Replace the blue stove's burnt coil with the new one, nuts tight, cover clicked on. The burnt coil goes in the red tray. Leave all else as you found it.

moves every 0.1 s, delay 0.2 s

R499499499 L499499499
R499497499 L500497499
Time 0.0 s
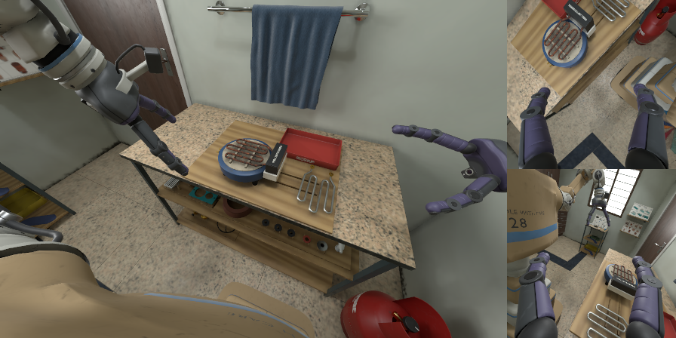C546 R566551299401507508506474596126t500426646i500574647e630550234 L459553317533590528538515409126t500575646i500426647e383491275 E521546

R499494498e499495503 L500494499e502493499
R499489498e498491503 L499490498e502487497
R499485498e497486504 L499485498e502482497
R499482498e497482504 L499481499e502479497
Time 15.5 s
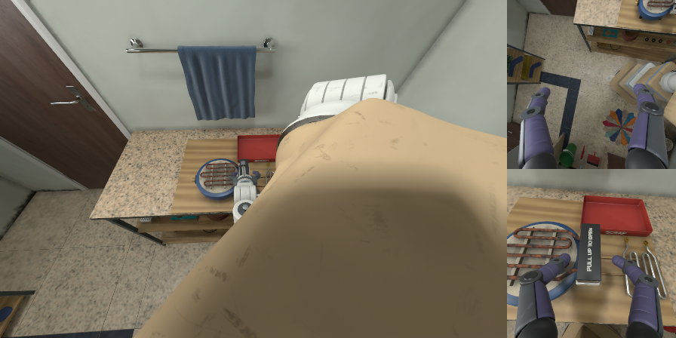C555 R491659351496564577600499506065t500459646i500540647e547608274 L408550200475590535595515529126t500575646i500426647e454485119 E437555

R501516514
R501514511
R501511509
R501506505
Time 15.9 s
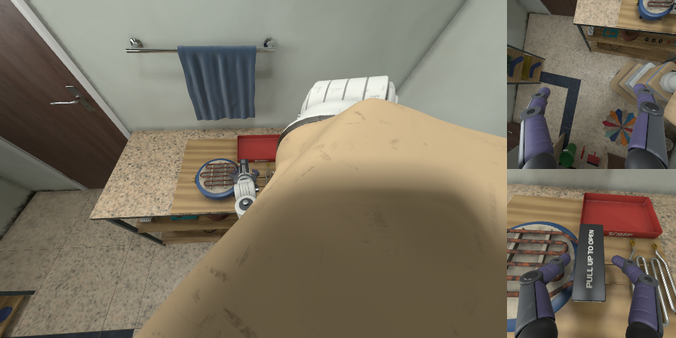C555 R491666358495564577600499507064t500459646i500540647e546609280 L408550200475590535595515529126t500575646i500426647e454485119 E437555

hold
R502501500
hold
Rt500506500i500494500
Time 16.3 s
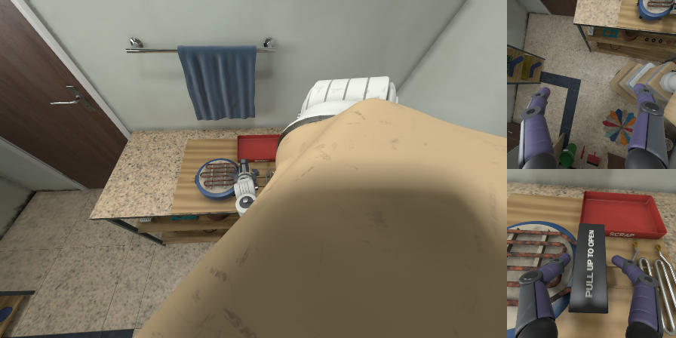C555 R491668360495564577600500507064t500459646i500540647e545609281 L408550200475590535595515529126t500575646i500426647e454485119 E437555

Rt500512500i500488500
Rt500512500i500488500
Rt500512500i500488500
Rt500503499i500496499
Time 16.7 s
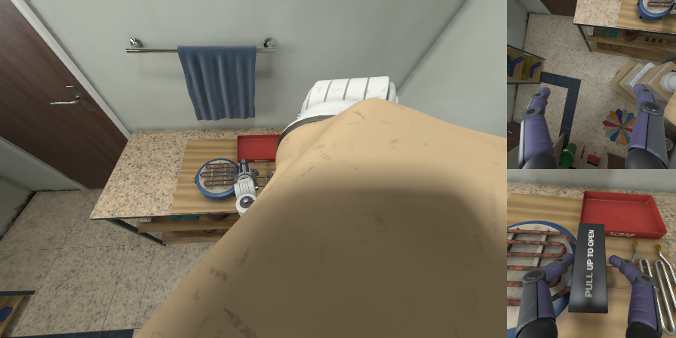C555 R491668360495564577600500507049t500467646i500533647e545609282 L408550200475590535595515529126t500575646i500426647e454485119 E437555

Rt500511496i500486495
Rt500520492i500472488 L504499500
Rt500527490i500465484
Rt500526490
Rt500528489i500464484
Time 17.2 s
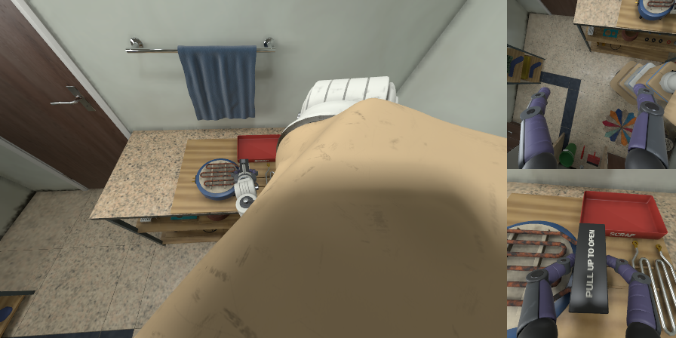C555 R491668360495564577600500507039t500471646i500526646e545609281 L408550200475590535595515529126t500575646i500426647e454485119 E437555

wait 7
R502499499
hold
R502500499
R502499500
R502490499
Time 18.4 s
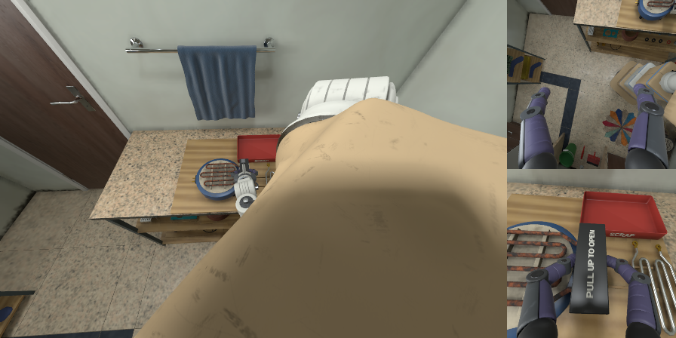C555 R491668360495564577600500507037t500472645i500526646e545609281 L408550200475590535595515529126t500575646i500426647e454485119 E437555

R502481499e489502507
R503478500
R502480500
R502489500
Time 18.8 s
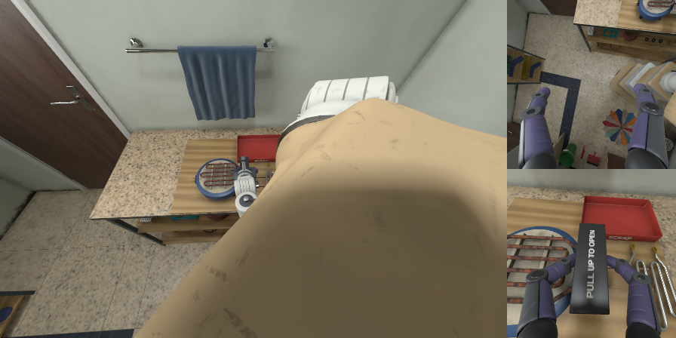C555 R491662360495564577600500507037t500472645i500526646e546609281 L408550200475590535595515529126t500575646i500426647e454485119 E437555

hold
hold
hold
R513498505500501500500
R526497510500503500500
